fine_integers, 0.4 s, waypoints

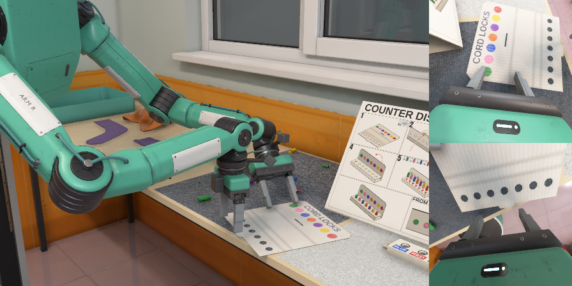R 585 -48 34, -3 -2 -100, 51 -86 0, 82. L 695 113 17, 34 -56 -76, -86 -51 -1, 66. Camera 767 -1111 552, -19 94 -29, 98 19 -2
58479,-4809,3391,30183,8329,-464,8193,69491,11309,1701,23175,-13226,8623,6619

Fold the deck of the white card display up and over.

58504,-4819,3360,30186,8335,-475,8193,68933,12925,1000,23254,-13303,8555,6603
